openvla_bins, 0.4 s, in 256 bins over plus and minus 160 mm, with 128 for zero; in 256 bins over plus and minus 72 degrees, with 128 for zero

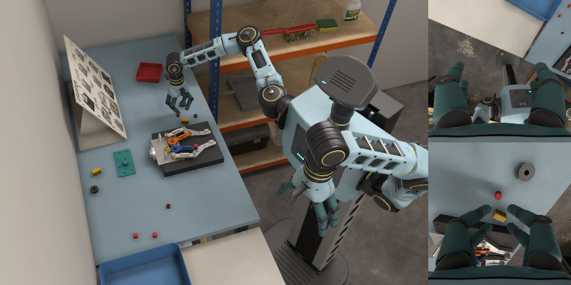R -142 -148 1840, 5 71 71, 82 -43 37, 26, tips 18 -21 131, 19 21 131, -19 21 131, -19 -21 131. L 207 147 989, -2 65 76, -65 -59 48, 112, tips 19 66 131, 19 -66 131, -19 -66 131, -19 66 131. Base. Camera 1375, 2 -65 -76

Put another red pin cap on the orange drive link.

128 128 129 128 128 128 59 128 128 128 128 128 128 128 128 128 128 128 128 128 128 128 128 128 128 255 128 128 128 128 128 128 128 128 128 128 128 128 128 128 128
